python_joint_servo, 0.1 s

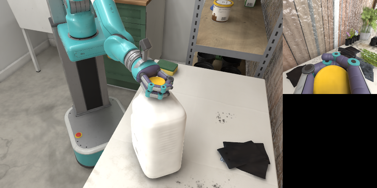R joints -2 53 78 156 42 -91, 756 48 270, 98 16 -10, 16 -99 1, 0, tips 0 13 99, 10 -7 108, -10 -2 108. Torso joints 575. Camera 1078 -179 606, -68 33 -66, 43 90 0
arm.servo_j([-0.027, 0.923, 1.367, 2.728, 0.726, -1.595])
arm.gripper.move(0.000)
arm.move_thumb(0.000, 0.013, 0.099)
arm.move_index(0.010, -0.007, 0.108)
arm.move_middle(-0.010, -0.002, 0.108)
torso.move(0.575)

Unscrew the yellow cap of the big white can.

arm.servo_j([-0.036, 0.955, 1.381, 2.748, 0.789, -1.637])
arm.move_thumb(0.000, 0.025, 0.086)
arm.move_index(0.010, -0.019, 0.095)
arm.move_middle(-0.010, -0.016, 0.095)
torso.move(0.573)
